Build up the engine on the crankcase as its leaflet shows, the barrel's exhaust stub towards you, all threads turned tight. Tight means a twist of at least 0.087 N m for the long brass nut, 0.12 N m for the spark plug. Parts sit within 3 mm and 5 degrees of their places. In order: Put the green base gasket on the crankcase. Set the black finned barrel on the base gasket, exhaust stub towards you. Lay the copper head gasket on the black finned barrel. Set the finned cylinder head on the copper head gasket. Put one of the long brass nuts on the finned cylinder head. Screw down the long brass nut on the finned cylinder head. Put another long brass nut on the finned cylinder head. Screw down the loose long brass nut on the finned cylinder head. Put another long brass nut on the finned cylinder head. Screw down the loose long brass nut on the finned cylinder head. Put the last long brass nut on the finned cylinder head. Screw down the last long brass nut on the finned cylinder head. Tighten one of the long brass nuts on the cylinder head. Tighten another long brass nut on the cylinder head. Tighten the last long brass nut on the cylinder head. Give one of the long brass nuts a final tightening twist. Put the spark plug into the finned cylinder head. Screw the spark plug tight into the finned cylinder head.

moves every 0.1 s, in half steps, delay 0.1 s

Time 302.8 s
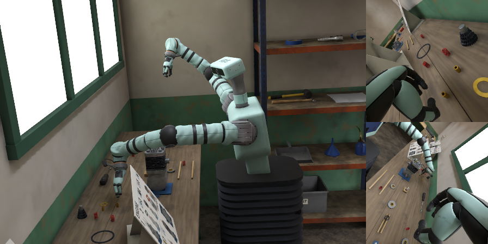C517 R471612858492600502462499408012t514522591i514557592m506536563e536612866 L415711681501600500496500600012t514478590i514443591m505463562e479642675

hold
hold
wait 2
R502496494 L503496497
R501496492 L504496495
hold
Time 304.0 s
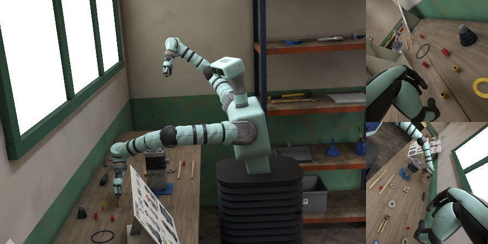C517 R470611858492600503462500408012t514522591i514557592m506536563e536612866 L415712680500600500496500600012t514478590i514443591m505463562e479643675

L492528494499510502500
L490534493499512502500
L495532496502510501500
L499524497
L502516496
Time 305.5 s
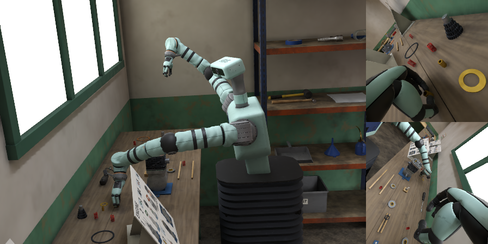C517 R471611858492600503462500408012t514522591i514557592m506536563e536612866 L412723680500600501505499600004t514473591i515450592m505463562e478651677

hold
Lt500497500
Lt501498498i501504498m500500499
Lt501494496i502508495m500500497
Lt501491494i502511493
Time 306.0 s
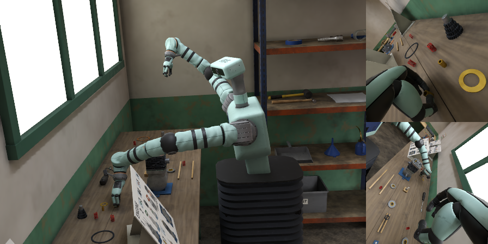C517 R471611858492600503462500408012t514522591i514557592m506536563e536612866 L412723680500600501505499600001t515471590i515452592m505463562e478651677

Lt501491495i502509494m500500497
Lt501490496i501510495m500500497
hold
Lm500500497
Lt502491496
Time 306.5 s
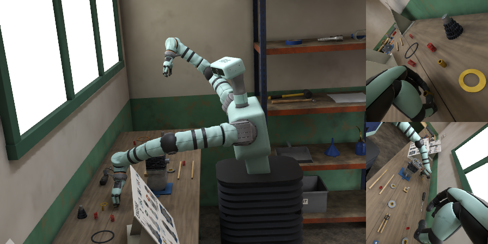C517 R471611858492600503462500408012t514522591i514557592m506536563e536612866 L412723680500600501505499600001t514471590i515453591m505463557e478651677

Lt501493497i501507496m500500498
L503488499t501494497i501506497m500500498
L504474500t501495498m500500498
L507450499t501496498i501504498
L508428501m500499498
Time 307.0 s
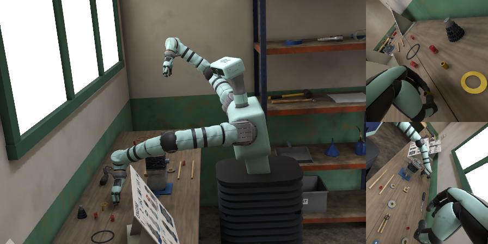C517 R470611858492600503462500408012t514522591i514557592m506536563e536612866 L412719680500600500505500600001t515471590i515453592m505463554e478649676

L511410505t501497498m500499499
L514398508500498500500t500497499e508440491
L518394510e509440495
L519392512501498498500t500496499e513438501
L520392513t500496498
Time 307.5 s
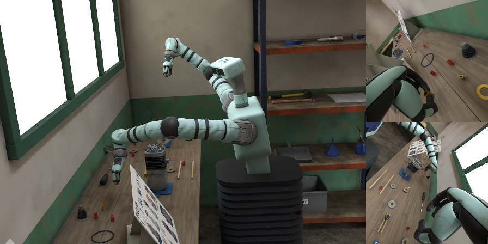C517 R471611858492600503462500408012t514522591i514557592m506536563e536612866 L415693682499600500504500600001t515472590i516453592m505462553e481632671

L524392515499498497500t501495498i501505498
L525394517
L526396520500498500500
L532400522500496500500t500496499i500504498
L535402524m500500501
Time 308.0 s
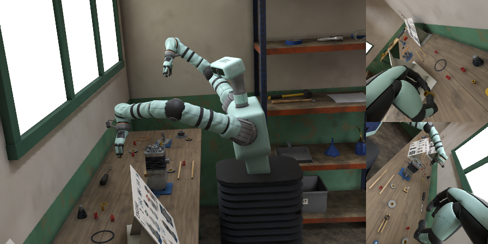C517 R471611858492600503462500408012t514522591i514557592m506536563e536612866 L421664688499600500503500600001t515472590i516453592m505462553e487613673

L538406527501496498500t500497499i500503498
L545416532m500501502
L555430543498496499500t501498499i501502499m500501502
L564450549498496499500m500501503
L567486552501494498500
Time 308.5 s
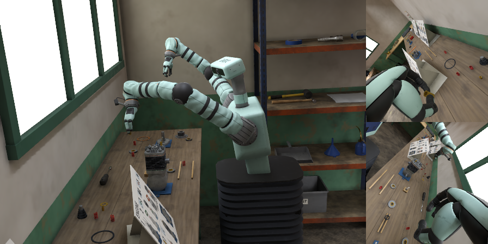C517 R471611858492600503462500408012t514522591i514557592m506536563e536612866 L434642698499600500499500600001t515472591i516453592m505463555e495598679

L566522550501494498500t500497499e500500500
L556550541501496498500i500503499
L544566534501496498500i500503498
L532558522501496498500
L520538513
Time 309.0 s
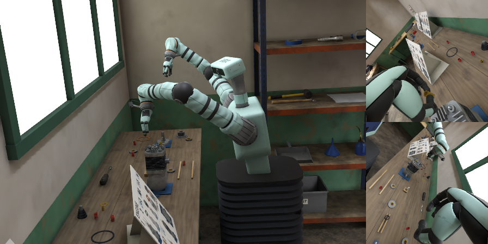C517 R470611858492600503462500408012t514522591i514557592m506536563e536612866 L449652710499600499495501600001t515472590i516453592m505464557e496597678

L511518505
hold
L503498497t501496498m500499499
Li501504498
hold
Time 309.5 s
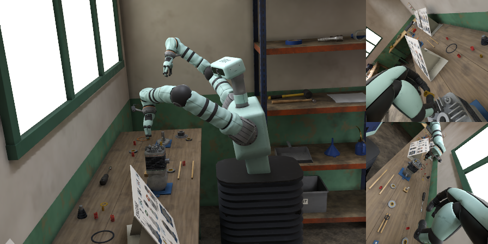C517 R471611858492600503462500408012t514522591i514557592m506536563e536612866 L450656712500600500494500600001t515472590i516453592m505463556e494600677

Lm500500499
hold
L502498496m500500498
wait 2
L503498499
hold
R503492497 L503492497
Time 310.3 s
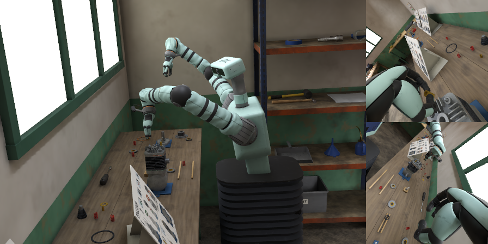C517 R471611858492600503462500408012t514522591i514557592m506536563e536612866 L450656712500600500494500600001t515471590i516453592m505463554e494600677

R506478496499500502500e499484497 L503478497e511474511
R508462497e502468496 L505464498e519450521
R510450498e499456493 L508450497501500503500e523440523
R507444499e492452488 L508444497e523442523
R502448496e490452487 L503448497e517448522
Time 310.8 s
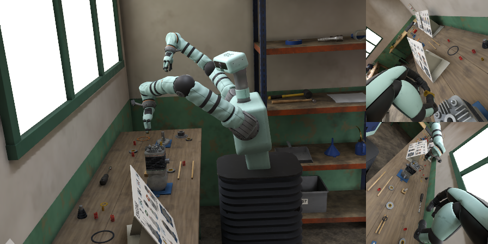C517 R472602858491600502462499408012t514522591i514557592m506536563e536605865 L451647712499600500494500600001t515471590i516453592m505463554e498590680

R497456497e495454491 L499456497e513456521
R497460497e497456492 L497460497e509460519
R499460497e499458493 L499462497e510460517
R501458498e497458492 L501460498500500500500e510460517
R503460499e496460494 L503462497e507462518
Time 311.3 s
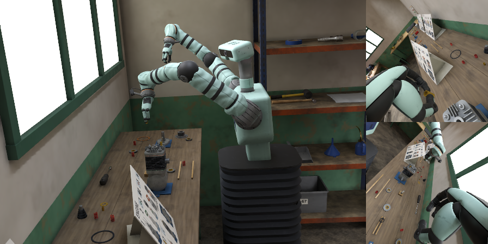C517 R471591858491600502462499408012t514522591i514557592m506536563e536592863 L450635712500600500494500600001t515471590i516453592m505463554e503576685

R502470496e498466499 L503472497e503466514
R500486496e499482502 L502486496500500500500e499480513
L499496497
hold
hold
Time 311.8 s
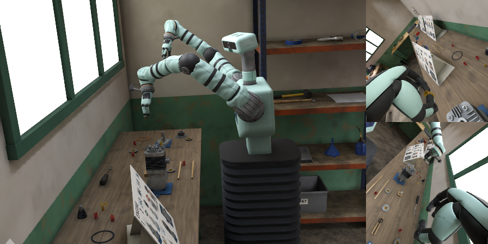C517 R471586858491600502462499408012t514522591i514557592m506536563e536585863 L450631712500600500494500600001t515471590i516453592m505463554e504569688

hold
L505510498
L505530498
L505558498
L503582497
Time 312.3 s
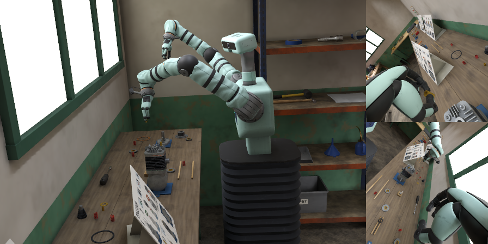C517 R471586858491600502462499408012t514522591i514557592m506536563e536585863 L450636712500600500494500600001t515471590i516453592m505463554e503570688

L502592496
L503590497
L505566498
L505538498
L505516498
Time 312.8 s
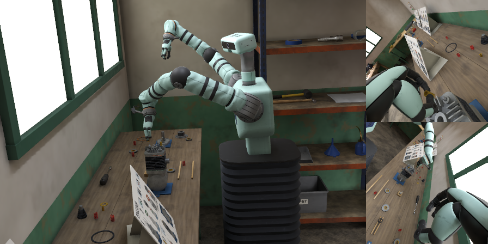C517 R470586858491600503462499408012t514522591i514557592m506536563e536585862 L450659712500600500494500600001t515471590i516453592m505463554e495582686

hold
hold
hold
L499504497498500499500
L497510497494500498500
